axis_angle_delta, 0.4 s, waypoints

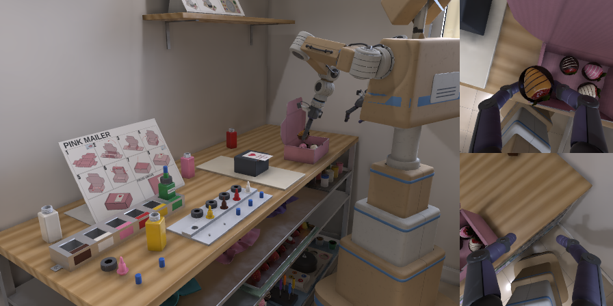R 411 -176 155, 50 -3 -87, -30 -94 -14, 67, tips 0 -42 146, 0 41 147. L 385 195 135, 24 21 -95, 67 -74 1, 43, tips 0 30 146, 0 -30 147. Base. Camera -802 1346 578, 81 -50 -31, -53 -85 -1

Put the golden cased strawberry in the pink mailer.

right position: 0.0 0.0 0.0; rotation: -0.99 0.12 0.11 0.1; gripper: 6.8; thumb: 0.0 -0.1 0.0; index: 0.0 0.0 0.0
left position: 1.1 -6.7 -1.6; rotation: 0.06 -0.07 -1.00 26.2; gripper: 2.9; thumb: 0.0 -0.4 -0.1; index: 0.0 0.6 -0.2
base: 0.0 0.0 0.0
